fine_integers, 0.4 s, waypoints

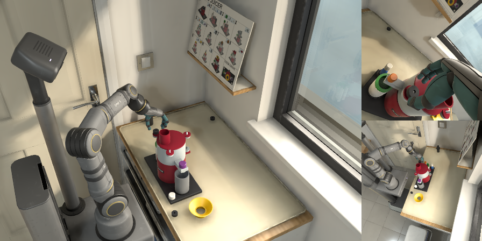R 339 239 252, 0 0 -100, 98 -22 0, 41, tips 11 10 104, 18 64 106, 3 64 105. Base. Camera -70 -818 1177, 35 70 -62, 90 -45 0
33914,23853,25237,-24510,-19642,-29,4096,1068,1005,10415,1805,6365,10556,328,6357,10511,0,0,0

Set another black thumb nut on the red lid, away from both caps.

34569,23388,25805,-24498,-19652,-18,3619,1268,1505,10415,1808,6389,10559,325,6455,10507,12,-12,0
